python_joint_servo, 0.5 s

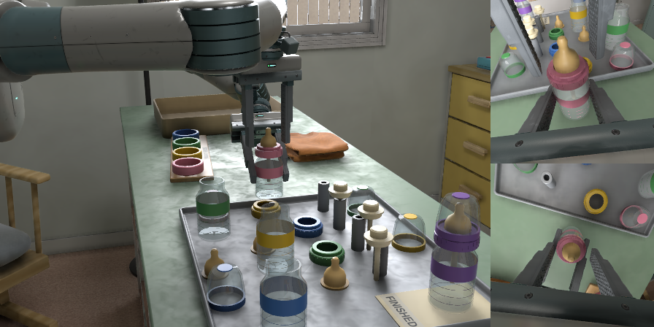R joints 92 35 -88 102 92 -93 154, 607 -160 127, 0 0 -100, -100 -6 0, 67. L joints 80 18 -101 83 138 -33 111, 608 -164 50, -13 -86 -50, -99 15 0, 56. Torso joints 614. Base. Camera 259 -1221 442, 26 91 -31, 96 -28 -2
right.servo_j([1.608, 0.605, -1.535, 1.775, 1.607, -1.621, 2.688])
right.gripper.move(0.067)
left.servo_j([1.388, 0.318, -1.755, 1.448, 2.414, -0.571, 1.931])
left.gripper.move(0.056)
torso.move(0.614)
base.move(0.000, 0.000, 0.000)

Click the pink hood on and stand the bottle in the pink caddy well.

right.servo_j([1.667, 0.769, -1.483, 2.032, 1.695, -1.677, 2.710])
left.servo_j([1.387, 0.317, -1.756, 1.447, 2.413, -0.571, 1.929])
left.gripper.move(0.050)
